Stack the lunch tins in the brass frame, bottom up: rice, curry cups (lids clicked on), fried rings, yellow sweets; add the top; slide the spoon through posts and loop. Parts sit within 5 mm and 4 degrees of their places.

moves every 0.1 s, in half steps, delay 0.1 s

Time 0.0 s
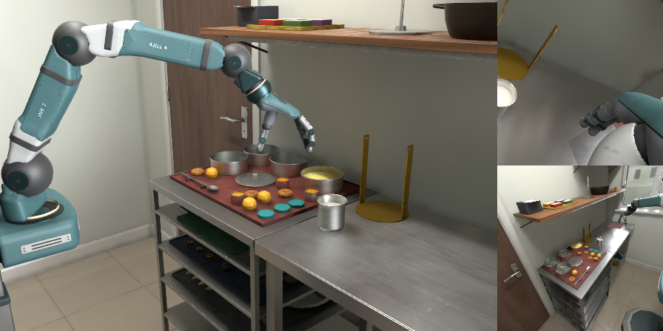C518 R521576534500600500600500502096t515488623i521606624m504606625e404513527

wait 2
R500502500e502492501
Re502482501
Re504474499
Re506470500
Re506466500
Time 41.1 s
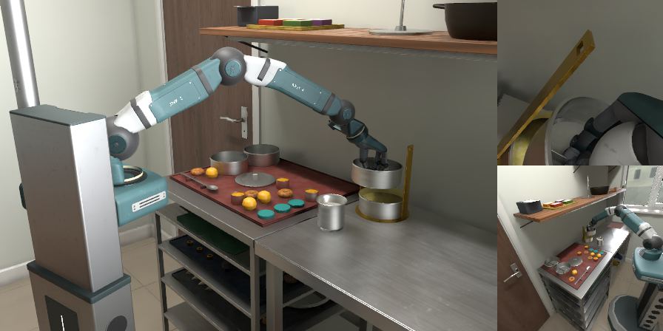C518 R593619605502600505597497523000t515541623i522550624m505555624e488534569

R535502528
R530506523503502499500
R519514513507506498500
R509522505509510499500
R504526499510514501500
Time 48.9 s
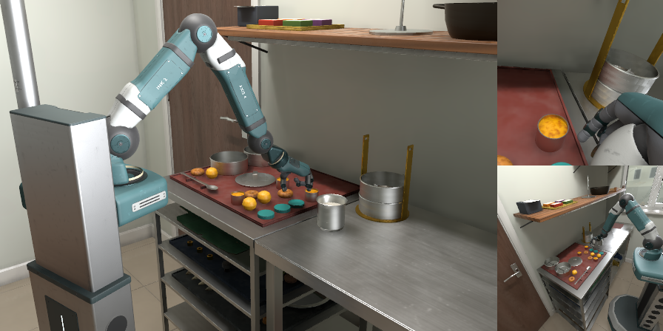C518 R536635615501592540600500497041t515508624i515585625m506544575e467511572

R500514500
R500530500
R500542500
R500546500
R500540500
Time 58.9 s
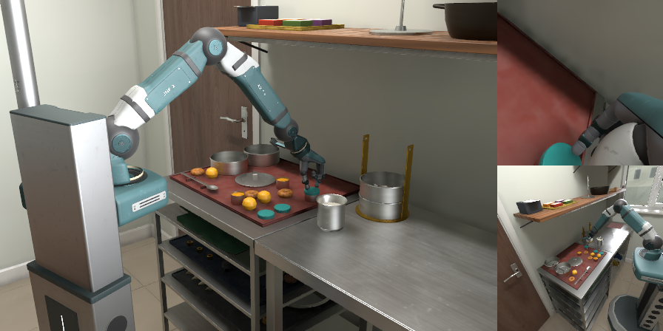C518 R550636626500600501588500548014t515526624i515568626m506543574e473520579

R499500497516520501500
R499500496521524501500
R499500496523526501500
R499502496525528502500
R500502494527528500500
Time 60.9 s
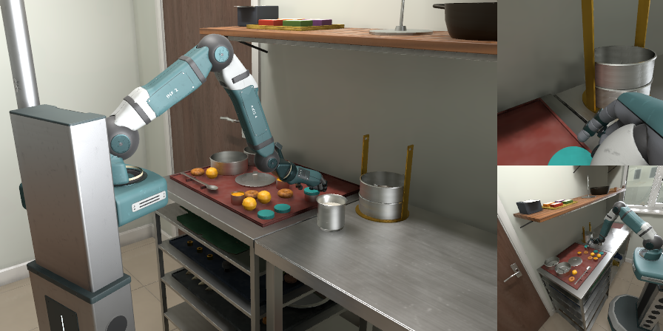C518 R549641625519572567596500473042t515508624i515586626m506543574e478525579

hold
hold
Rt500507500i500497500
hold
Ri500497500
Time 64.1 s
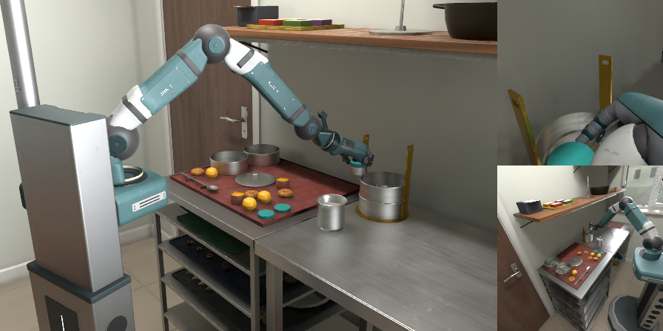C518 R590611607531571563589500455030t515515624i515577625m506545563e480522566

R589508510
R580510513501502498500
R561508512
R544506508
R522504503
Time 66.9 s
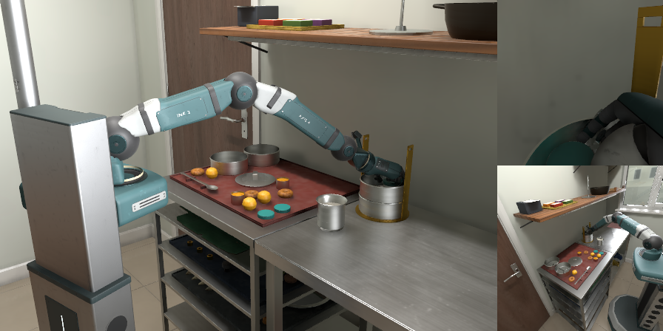C518 R610628611532571563589500454039t515509624i515583625m506543567e493548569

Rt500501500m500500506
Rm500501505
hold
hold
R500498500
R500486500
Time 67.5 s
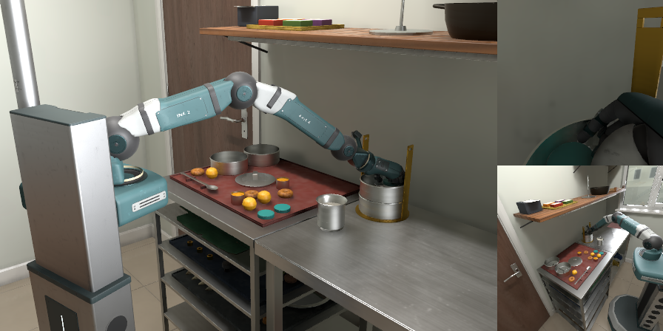C518 R610628611532571563589500454039t515510624i515584625m506544574e493548569

R500474500
R500462500
R500460500
R500474500
hold
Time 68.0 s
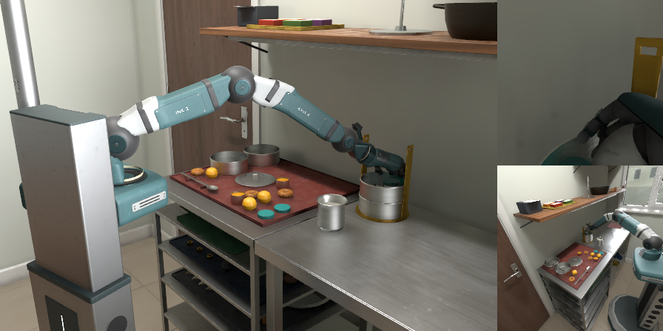C518 R610620611532571563589500454039t515510624i515584625m506544574e492543568

hold
hold
R480494496494496500500t500498500i500502500
R459488491487492502500
R435484487480486502500
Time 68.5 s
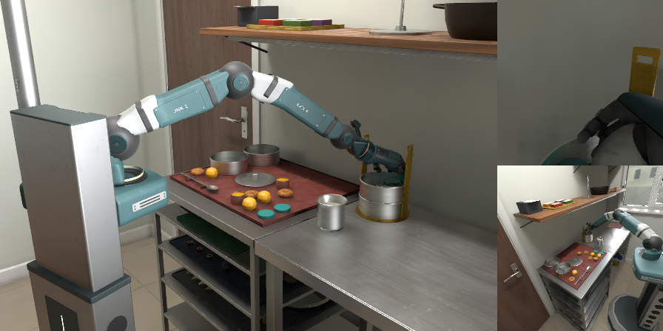C518 R604618609529575559591498458041t515509624i515585625m506544574e490538568

R420486488476482503500
R412488492475480505500
R406492497473478504500
R405498502473476504500
R405504509475474505500
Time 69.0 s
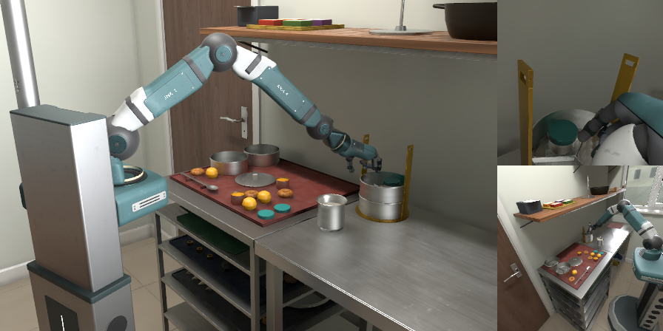C518 R582617607519586547597493475041t515508624i515585625m506544574e478520566

R406510511475474505500
R407514514475472505500
R407520514475472505500
R408524512478472503500
R410528511478472503500
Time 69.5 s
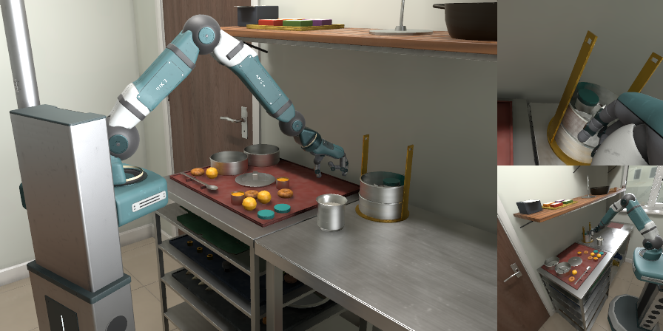C518 R557621609507595530600492502041t515508624i515585625m506544574e469510567

R411532507478472503500
R413534503478472503500
R414534499480472502500
R417534496480474502500
R427532493482476503500
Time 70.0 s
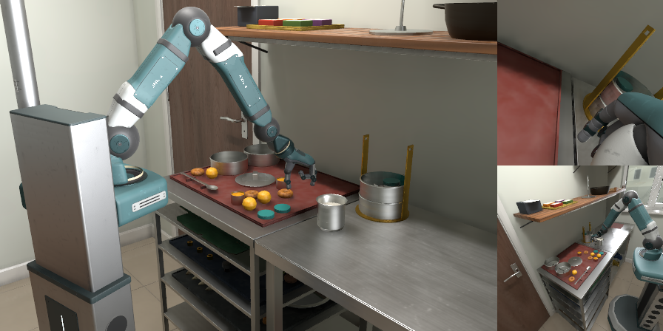C518 R534630608500599512596497528041t515508624i515585625m506544574e463506569

R441526493487480502500
R459518497491486501500
R477508499
hold
hold
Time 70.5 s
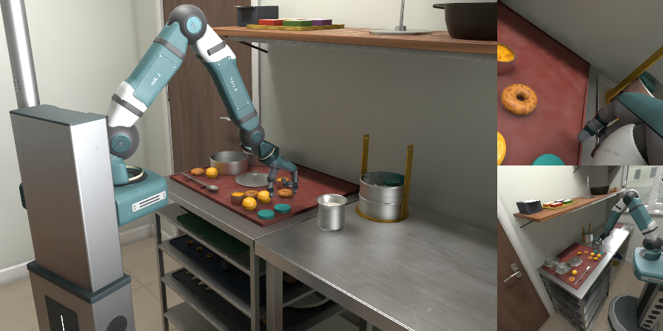C518 R524634606498600505592500538041t515508624i515585625m506544574e461505570

hold
R500516500
R500532500
R502542501
R502544501
R500540500
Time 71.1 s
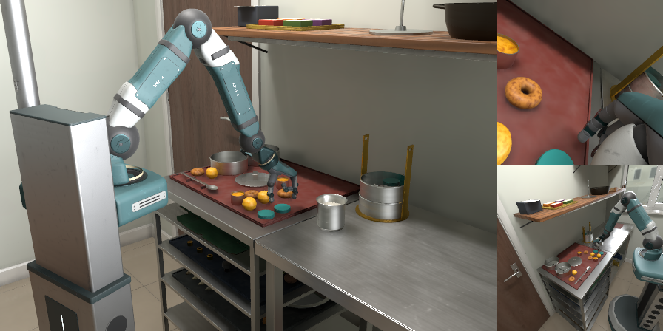C518 R525641606498600505592500538041t515508624i515585625m506544574e467510572

R498530499
R498516499
R500506500
hold
hold
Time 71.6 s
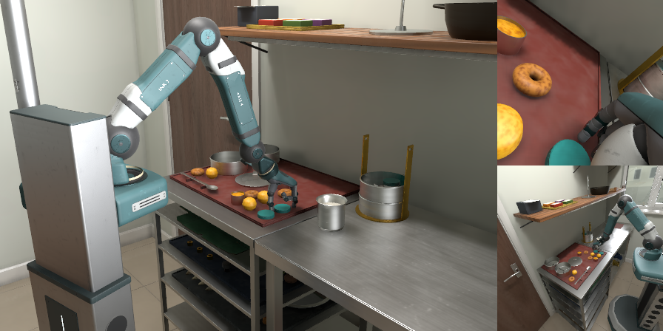C518 R524647606498600505592500538041t515508624i515585625m506544574e469513574

Rt500505500i500495500
hold
hold
Rt500504500i500495500
Rt500504500i500495500
hold
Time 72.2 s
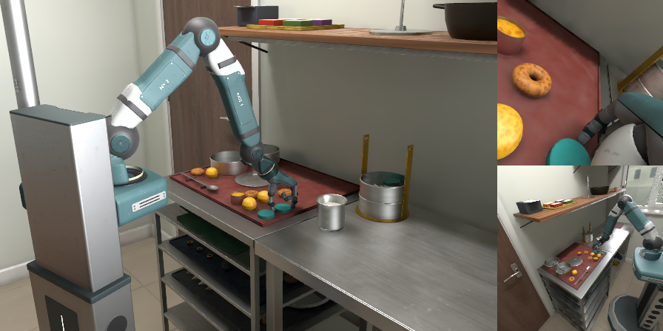C518 R524647606498600505592500538033t515514624i515581626m506544574e469513574

Rt500504500i500495500
Ri500495500
Rt501500500i501498500
Rt501504500i501494500m500500499
Rt501508499i501490499m500500497
Rt500510499i501489499
Rt500511498i501488498m500500497
Rm500500497
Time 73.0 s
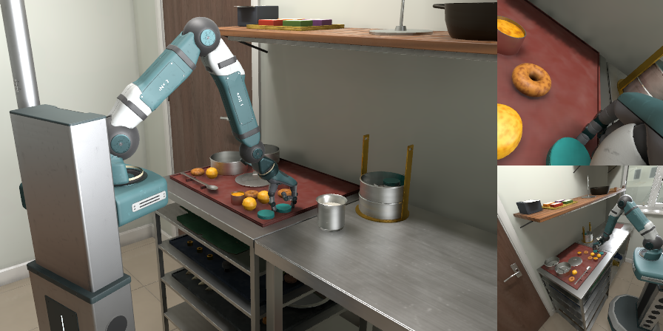C518 R524647606498600505592500538030t515517624i515579625m506544570e469513574

Rm500500497
Rm500500497
Ri501488499m500500497
R499492502
R501480504m500500497
R503472516500496500500
R506470533500492500500
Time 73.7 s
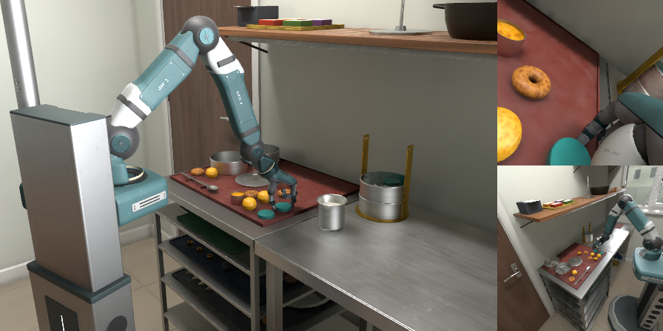C518 R525644607498600505592500538030t515516624i515578625m506544565e467511573

R509472556500490500500m500501498
R511470575500488500500
R509470587500486500500
R508474591500484500500
R505480594500484500500
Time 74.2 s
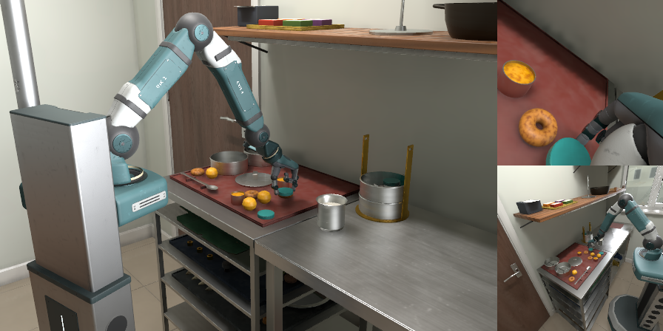C518 R527636625497600504587500548030t515516624i515578625m506545563e464511579

R501486599500484500500
R496490596502486501500
R493492586502488501500
R493492572503490499500
R495492555501492498500
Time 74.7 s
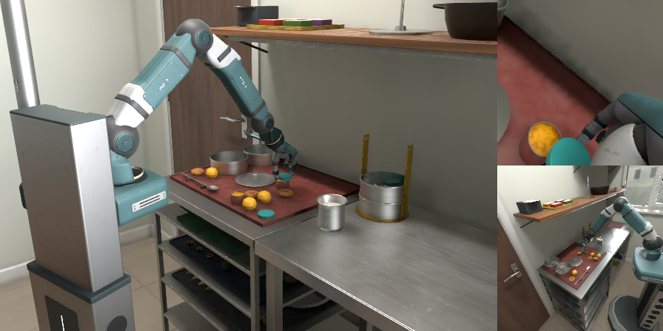C518 R527633648496600504580501559030t515516624i515578625m506545563e463516588

R495494534500494500500
R497498516
hold
hold
R499516497
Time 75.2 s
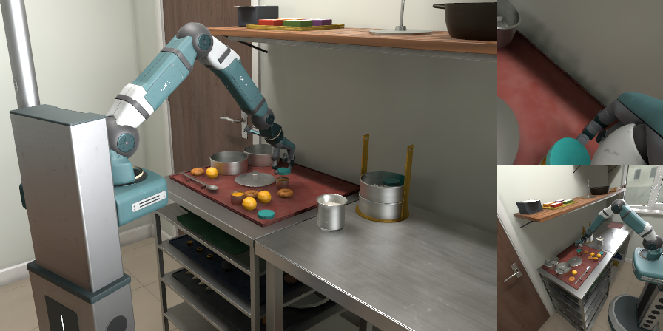C518 R527632655497600504578500562030t515516624i515578625m506545563e463517590

R499530497
R501532498
R500526500
R498518499
R500512500
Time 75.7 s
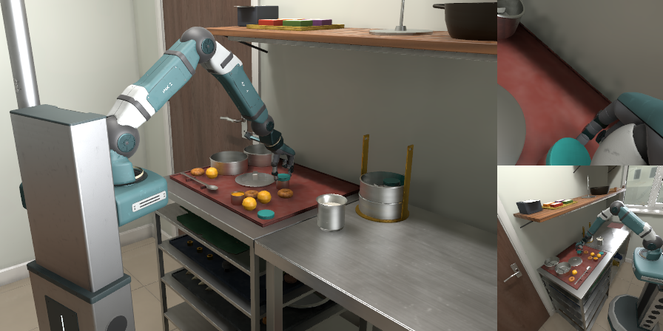C518 R527639654496600504578501562030t515516624i515578625m506545563e465521592

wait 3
Rt501508499i501492499
R500500500t500503500i500497500
Rt500499500i500501500
R500496500t500497500i500503500
R500486500t500496500i500504500
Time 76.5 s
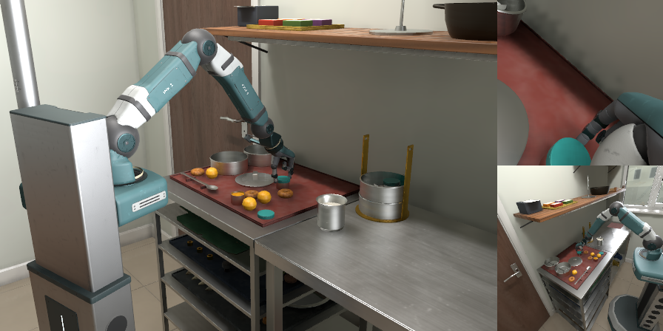C518 R527640654497600504578500562033t515514624i515580626m506545563e465521592

R500478500
R500482500m500499503
Rm500500506
Rm500500506
Rm500500506
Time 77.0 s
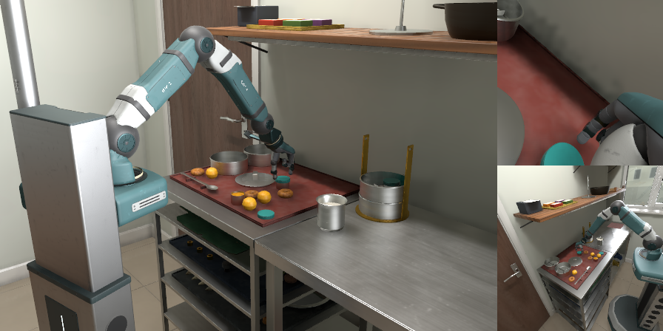C518 R527636654497600504578500562037t515511624i515583626m506544568e464519591

Rt500507500i500494500m500499506
R500500500499496497500t500512500i500488500
R500500500496492494500t500512500i500488500
R499500502495490496500t500510500i500487500
R499500502495492496500t500508500i500494500
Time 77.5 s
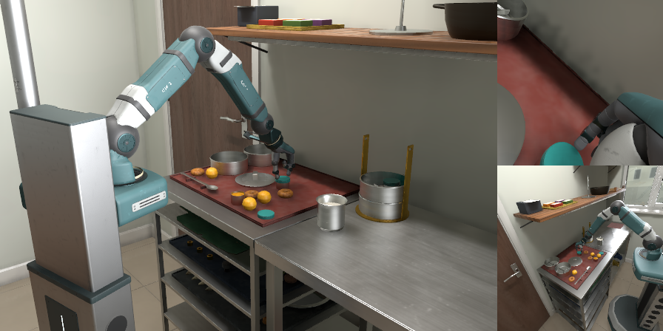C518 R527636654499600501575500566017t515524624i515568626m506543574e464519591

Rt500502500i500495500
Rt500502500
R500504500i500496499
R500510500t501508498i502490497m500500499
R500514500t500502499i500496499m500501500
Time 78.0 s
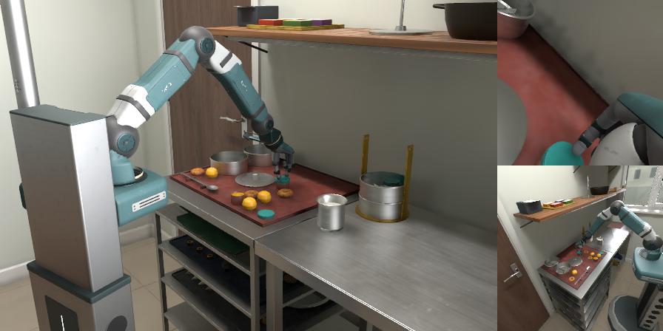C518 R527637655500600500574500567011t515527624i515564625m506543574e464520592

R500518500t501507498i501493498m500500498
R500522500t501511498i501491498m500500497
R500528500t502515496i502488496
R499528497t502514496m500500497
R502524501t500497502i498512503m500500502
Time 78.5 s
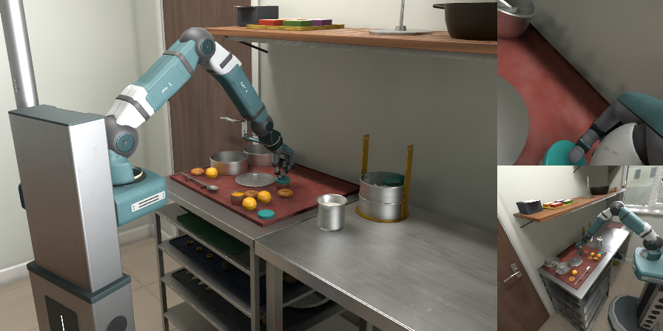C518 R526638654500600500574500567000t515534622i518549621m507543570e464521592

R506512502t500494503
R506504502t500493503i498514504
Rt501494502i499509502m500500502
R501506498t501494502i499508502
Rt500494502
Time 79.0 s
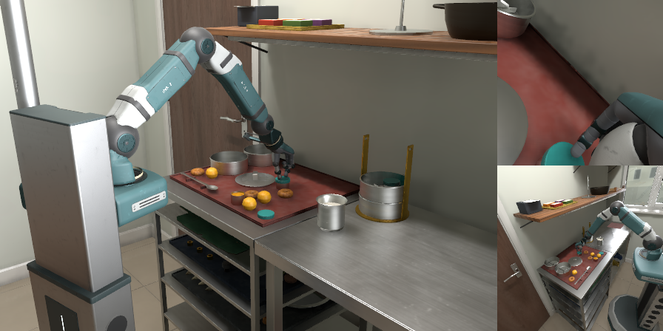C518 R527637655500600500574500567007t515531624i516563625m507543574e464520592

R500502500i499506502
R500502500t500494501i499505501
hold
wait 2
R501500498t500498500i499501500
R499498497t500499500
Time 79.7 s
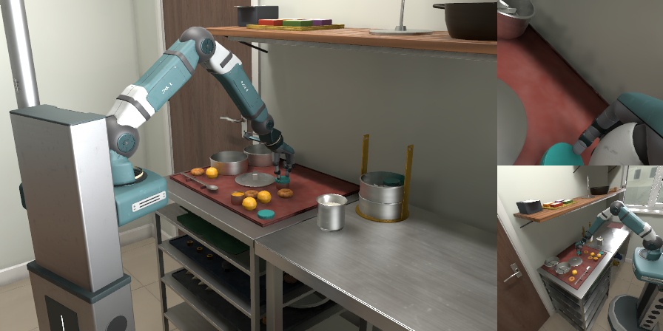C518 R527637655500600500574500567015t515526625i515567626m507543574e464520592

Rt500500499
R500498500t500503499i500498499
Ri501497499
hold
R500500500498498499500t500494500i500506500
R500500500494494498500t500482500i500519500
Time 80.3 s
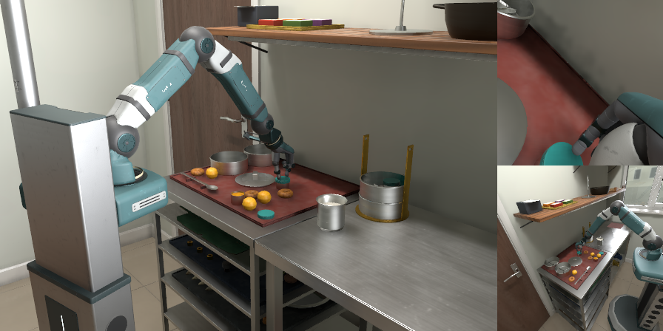C518 R527637654500600500574500567011t515528624i515565625m507543574e464520591

R500500500493488496500t500481500i500520500
R501500503489482494500i500514500
R501500503485476493500
R499502502482472492500
R499500502484472493500
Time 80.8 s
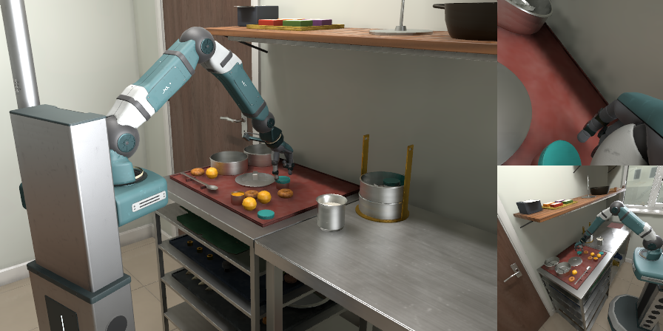C518 R527637654507599489560505580041t515508624i515585625m507543574e464520592

R502500501484474493500
R500502500485476493500
R499502502489482494500
R499504502493488496500
R500516500496494499500
